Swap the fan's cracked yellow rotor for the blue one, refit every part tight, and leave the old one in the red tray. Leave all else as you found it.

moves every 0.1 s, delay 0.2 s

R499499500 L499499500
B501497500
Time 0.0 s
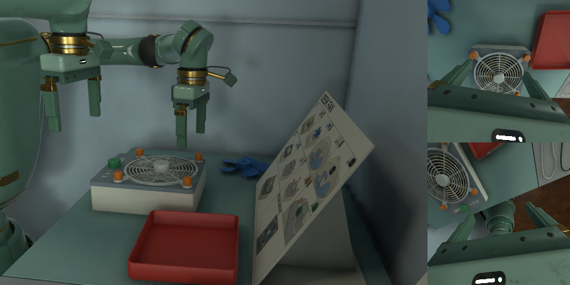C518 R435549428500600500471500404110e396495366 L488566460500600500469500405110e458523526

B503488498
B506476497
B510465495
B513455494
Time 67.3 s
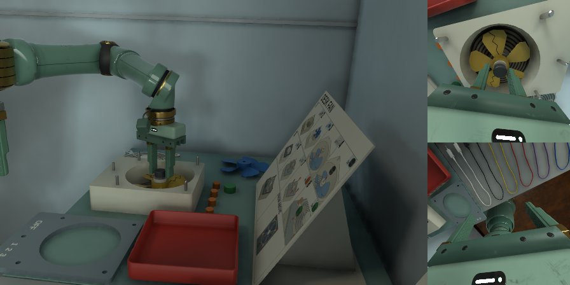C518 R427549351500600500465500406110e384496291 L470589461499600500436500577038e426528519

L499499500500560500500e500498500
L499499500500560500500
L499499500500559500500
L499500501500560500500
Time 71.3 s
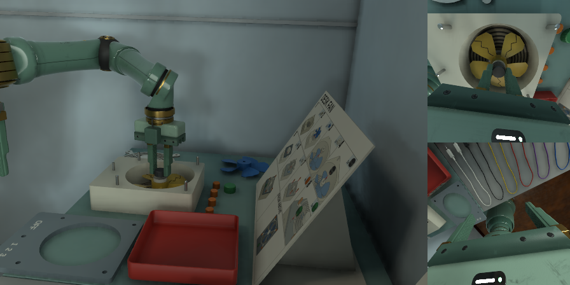C518 R427549351500600500465500406110e384496291 L470589462500600500597500476027e426525519

hold
L499500500500500500511
hold
hold
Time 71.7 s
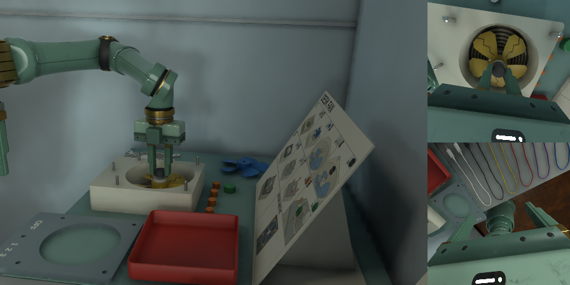C518 R427549351500600500465500406110e384496291 L470589462500600500597500476038e426525519

hold
L500499501500513500500
L500499501500535500500
L500499500500551500500
L500499500500556500500
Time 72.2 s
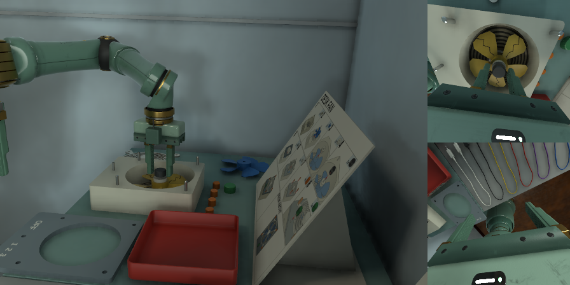C518 R427549351500600500465500406110e384496291 L470589462500600500589500455038e426525519

L501500500500557500500
L501500501500557500500
L500500500500558500500
L500499500500557500500
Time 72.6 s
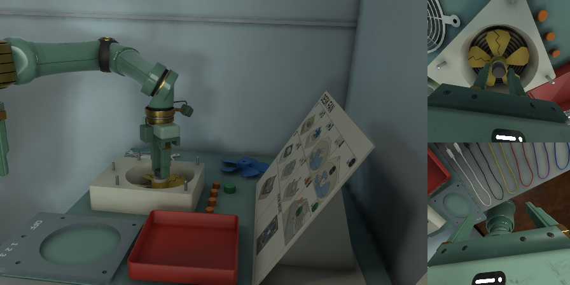C518 R427549351500600500465500406110e384496291 L470589462500600500526500403038e426526519

L500499499500557500500
L500499499500557500500
L500499500500545499462
L499500500500522499500
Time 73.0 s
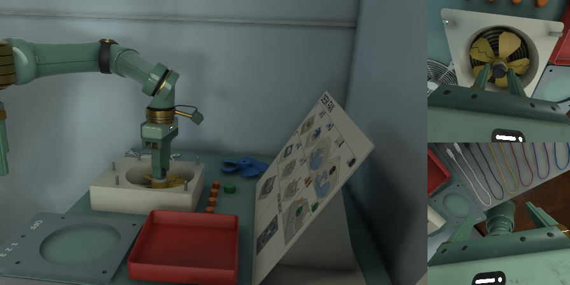C518 R427549351500600500465500406110e384496291 L470589462499600500445499416038e426527519

L499500500500506500500
hold
L500500501501487500500
L500500501500465500500e500496500
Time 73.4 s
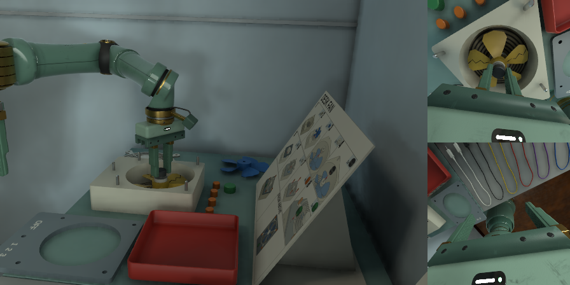C518 R427549351500600500465500406110e384496291 L470589461500600499430499429026e426527519

L499500501500449500500
L499500501500444500500
L498500501500443500500
L498500501500443500500
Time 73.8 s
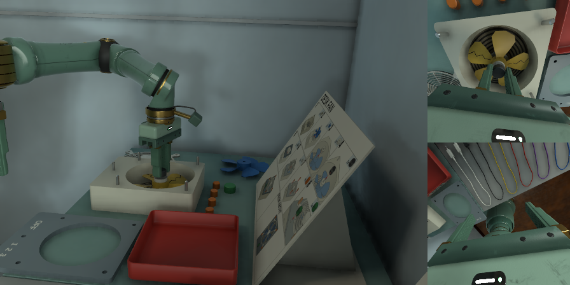C518 R427549351500600500465500406110e384496291 L470589462500600500486500401026e426526519

L498500500500443500500
L497500500500443500500
L497499499500444500500
L497498499500444500500e501496499
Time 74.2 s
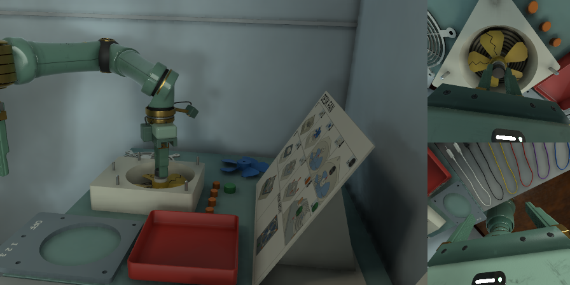C518 R427549351500600500465500406110e384496291 L470589462500600500556500417026e425526519

L498498498500456500500
L498498498499478500500
hold
hold
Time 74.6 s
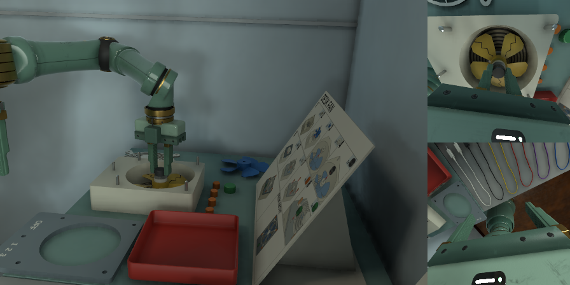C518 R427549351500600500465500406110e384496291 L470589462500600501596500473026e425525519

hold
L500487498
L504476496500504501500
L520478490500520500500
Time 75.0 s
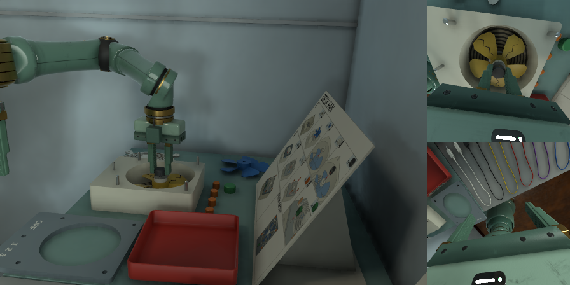C518 R427549351500600500465500406110e384496291 L470588462500600500597500475026e425525519

L537489483500538500500
L546502480500547500500
L549509478500549499500e534502465
L549513478500549499500
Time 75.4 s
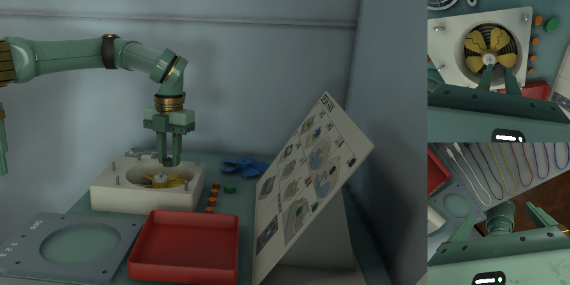C518 R427549351500600500465500406110e384496291 L480581457499600500581501441026e435523510

L549516479500548498500
L544524481500549498500
L537531484500546499500
L524533489500529499500
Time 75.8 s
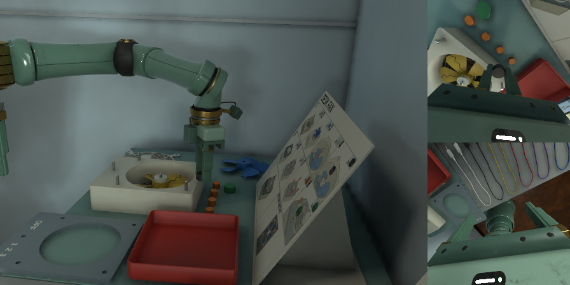C518 R427549351500600500465500406110e384496291 L501588447499600500523500403026e448528493

L513530495500511498500
L505522499
L501514500
L499507500
